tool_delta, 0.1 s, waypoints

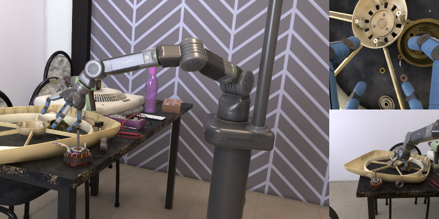R -394 344 1272, -57 82 -6, 80 57 18, 99, tips 0 -58 147, 58 0 147, 0 57 147, -58 0 147. Camera 426, 2 21 98, 100 -8 0

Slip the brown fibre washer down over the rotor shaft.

R495507521496500498501t500500500i500500500m500501500r500500500
